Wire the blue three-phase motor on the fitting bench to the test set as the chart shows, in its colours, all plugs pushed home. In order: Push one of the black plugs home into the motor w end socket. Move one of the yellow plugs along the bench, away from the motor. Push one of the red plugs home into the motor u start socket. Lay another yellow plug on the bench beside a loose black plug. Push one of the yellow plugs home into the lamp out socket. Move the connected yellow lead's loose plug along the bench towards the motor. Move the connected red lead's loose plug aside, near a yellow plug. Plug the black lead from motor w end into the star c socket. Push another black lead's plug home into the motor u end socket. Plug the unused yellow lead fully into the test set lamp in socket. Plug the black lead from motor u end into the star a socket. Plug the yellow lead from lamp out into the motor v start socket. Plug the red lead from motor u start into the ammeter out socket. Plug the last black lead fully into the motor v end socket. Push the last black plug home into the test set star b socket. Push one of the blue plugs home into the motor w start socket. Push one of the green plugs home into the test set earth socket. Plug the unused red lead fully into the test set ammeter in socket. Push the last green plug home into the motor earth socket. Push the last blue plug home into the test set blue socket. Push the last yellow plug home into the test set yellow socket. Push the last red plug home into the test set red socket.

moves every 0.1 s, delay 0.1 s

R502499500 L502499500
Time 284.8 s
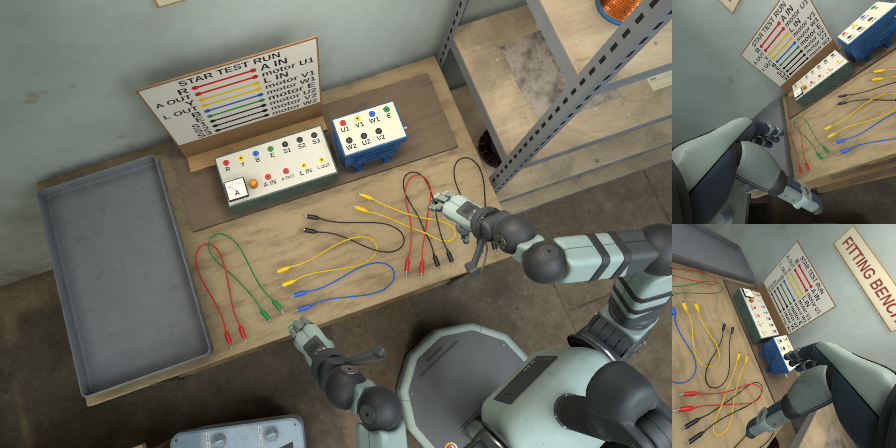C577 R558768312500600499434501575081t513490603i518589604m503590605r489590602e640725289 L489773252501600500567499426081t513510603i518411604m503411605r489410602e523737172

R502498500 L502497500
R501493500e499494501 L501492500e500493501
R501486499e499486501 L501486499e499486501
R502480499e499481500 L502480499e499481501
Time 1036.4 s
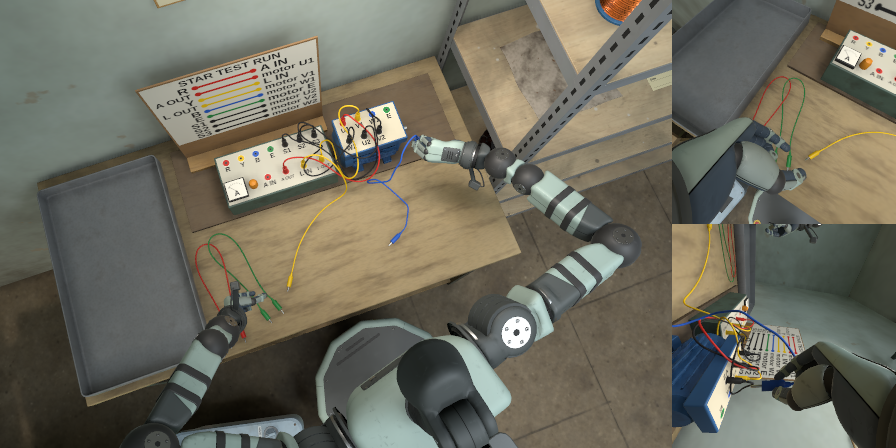C577 R550801371452557566413459472000t505532603i513549605m506538552r492536547e640762298 L452814279565565538574435484017t513481604i513440605m505463562r492466556e428718207

R485490500499502501500
R477487507499504502500
R473488515498505502500
R474492523498505502500
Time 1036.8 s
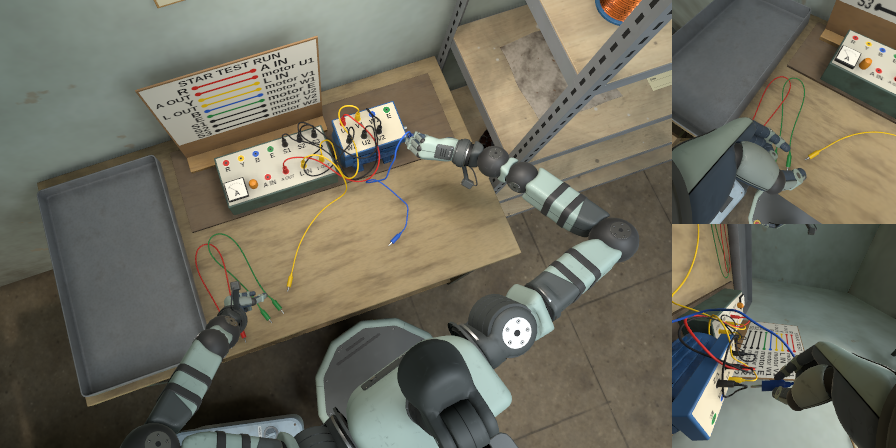C577 R544798373453557567413458475000t505532603i513549605m506538552r492536547e638760302 L452814279565565538574435484017t513481604i513440605m505463562r492466556e428718207

R478498528498505502500
R483504531499502502500
R486509532500498501500
R489515532500495500500
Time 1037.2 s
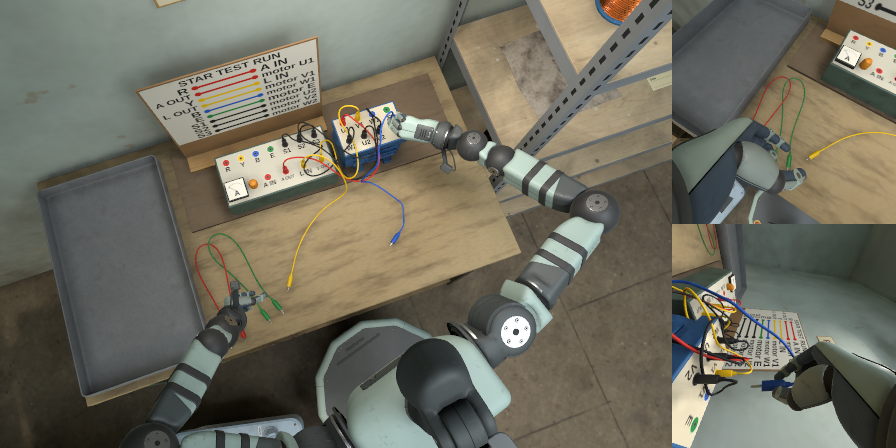C577 R534797385455558568413454481000t505532603i513550605m506538552r492536547e626754315 L452815279566565538574435484017t513481604i513440605m505463562r492466556e428718207

R491518530500494500500
R493521524500495500500
R495523517501496500500
R498519509501498500500
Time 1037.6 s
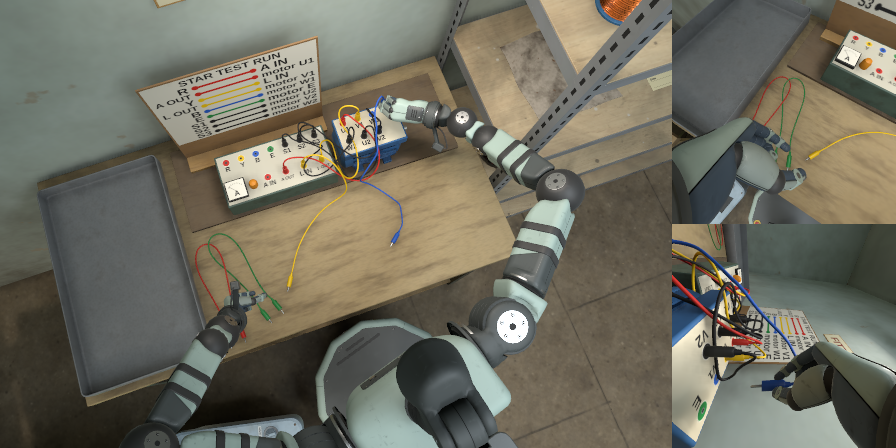C577 R530805398450558564415454475000t505532603i513550605m506538552r492536547e611756325 L452815279565565538574435484017t513481604i513440605m505463562r492466556e428718207

R499514503
R500507500
hold
hold
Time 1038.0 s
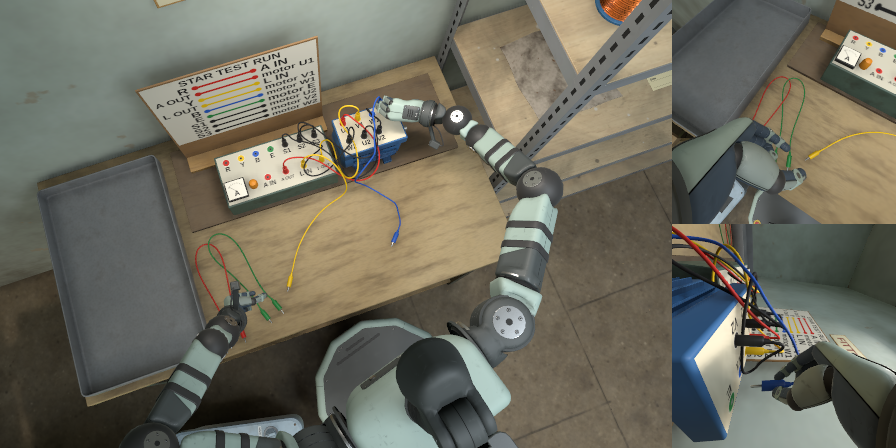C577 R529812401448558563415455472000t505532603i513550605m506538552r492536547e605761327 L452814279565565538574435484017t513481604i513440605m505463562r492466556e428718207

hold
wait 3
R500498497
hold
hold
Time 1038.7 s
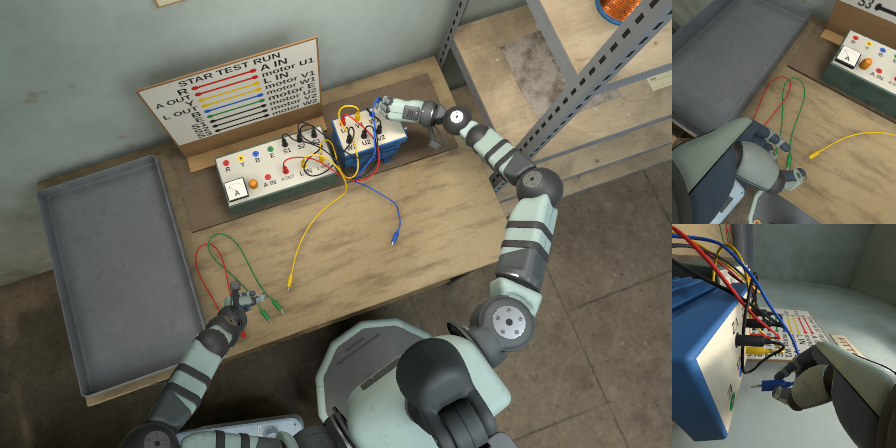C577 R529812401449558564415455473000t505532603i513550605m506538552r492536547e605761327 L452814279566565538574435484017t513481604i513440605m505463562r492466556e428718207

hold
R497502497
R495506494
R495506493
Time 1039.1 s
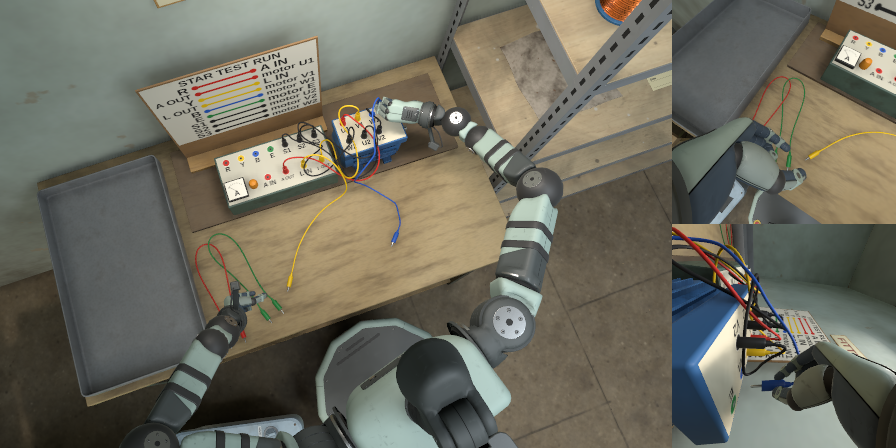C577 R528813401449558564415455473000t505532603i513550605m506538552r492536547e605761327 L452814279566565538574435484017t513481604i513440605m505463562r492466556e428718207

R496504494
R497501496
hold
hold
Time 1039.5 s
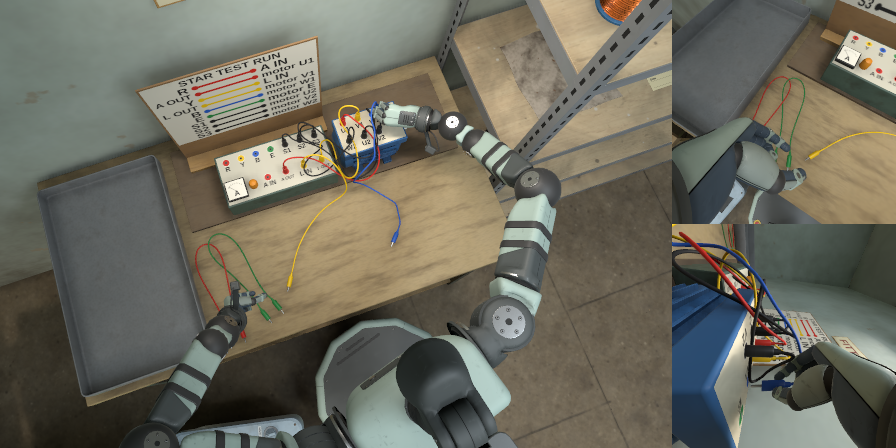C577 R527815399449558564415455473000t505532603i513550605m506538552r492536547e604762327 L452814279566565538574435484017t513481604i513440605m505463562r492466556e428718207

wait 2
R500500499
R499501499
R496501498
R494500496
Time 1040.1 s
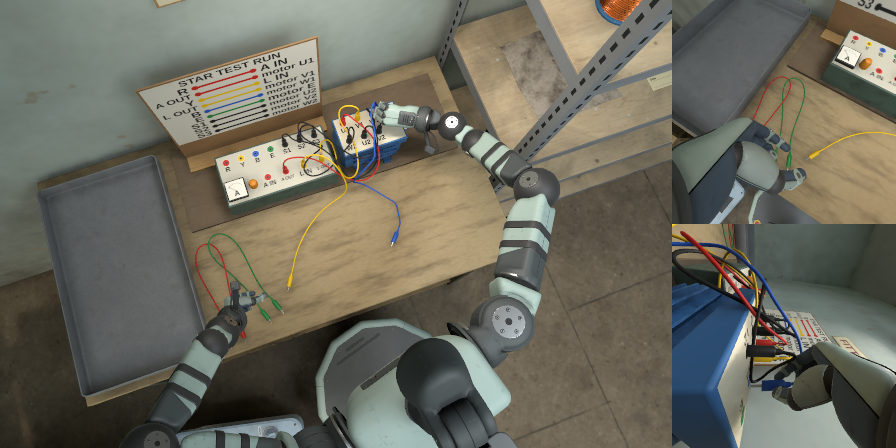C577 R527816399449558564415455473000t505532603i513550605m506538552r492536547e604763328 L452814279566565538574435484017t513481604i513440605m505463562r492466556e428718207

R493500495
R493499496
R493498497
R494498497
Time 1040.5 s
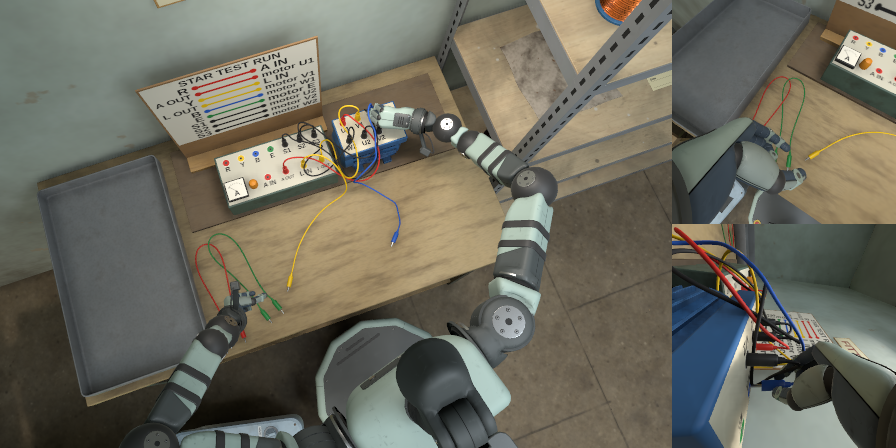C577 R523816398449558564415455473000t505532603i513550605m506538552r492536547e602762328 L452814279566565538574435484017t513481604i513440605m505463562r492466556e428718207

R497499497t508514495i502485494
hold
R503498499
R505498500
